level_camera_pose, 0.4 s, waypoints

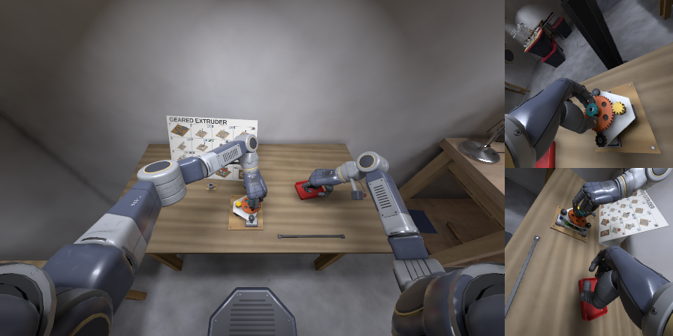R 247 610 374, -1 100 0, -94 -1 34, 11, tips 17 29 107, 18 65 108, 6 44 74, -10 40 66, -21 39 59. L -4 634 355, 0 100 0, -30 0 95, 25, tips 15 -25 125, 24 -65 125, 7 -64 126, -10 -40 66, -21 -39 60. Base. Head 0 50. Camera 734, 0 77 64, 100 0 0
R562652344499600500406499534011t500500500i500500500m500500500r500500500l500500500 L499659339500600500470500595025t500500500i500500500m500500500r500500500l500500500 B500500500 E500500

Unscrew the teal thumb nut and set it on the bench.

Ri499500500m500500499 L499658339500600500412500547007t501489497i498503499m499506497r500500497l501500497
